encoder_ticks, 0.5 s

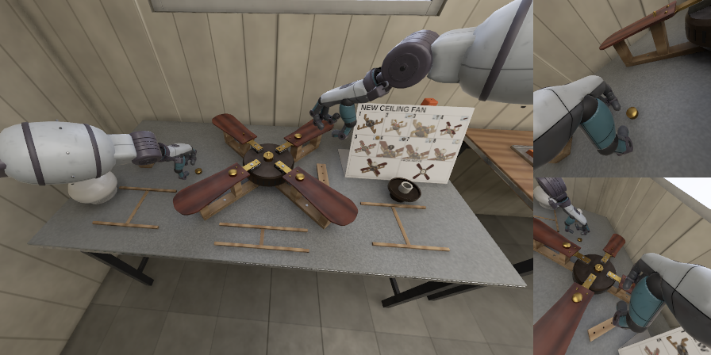R joints 144 45 -121 108 98 -37 10, 734 -92 274, 0 1 -100, 65 76 1, 16, tips 24 33 134, 25 84 136, 9 54 93. L joints 116 71 -115 105 42 -37 63, 723 430 33, 5 0 -100, -100 0 -5, 23, tips 24 -28 133, 25 -89 135, 9 -54 93. Torso joints 428. Base. Camera 217 13 619, 66 11 -75, 16 -99 0
3687,2560,672,3274,3167,1633,2158,16,24,33,134,25,84,136,9,54,93,3368,2859,736,3247,2529,1626,2759,23,24,-28,133,25,-89,135,9,-54,93,428,0,0,2048

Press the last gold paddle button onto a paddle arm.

3688,2560,672,3275,3166,1633,2160,15,24,33,134,25,84,135,9,54,93,3326,2812,752,3212,2493,1631,2805,24,24,-28,134,25,-89,135,9,-54,93,428,0,0,2048
